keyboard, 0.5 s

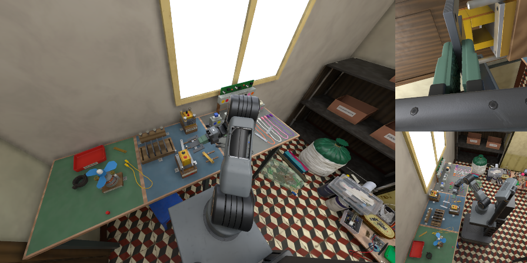R 19 608 467, -90 19 -40, 17 98 9, 7. Base. Camera 763, 0 75 67, 100 0 0

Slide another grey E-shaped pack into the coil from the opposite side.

> d12 f59 s28 k4 j8 x3
